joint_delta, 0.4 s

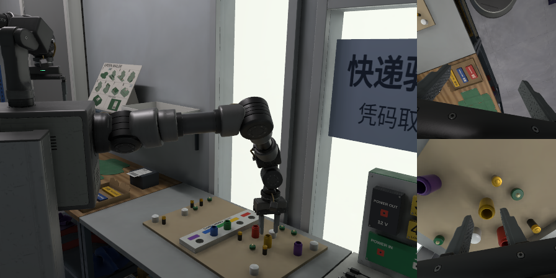R joints 45 103 -95 85 -42 13 78, 164 -752 82, 0 0 -100, 0 100 0, 44. L joints 159 -5 -137 93 -28 66 -164, 456 28 540, 0 0 -100, 0 100 0, 110. Torso joints 808. Base. Camera -973 -303 737, 95 -19 -25, -19 -98 0

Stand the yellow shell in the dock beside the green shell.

R495479478485528500508500 L499499500498500501500500 B500500500
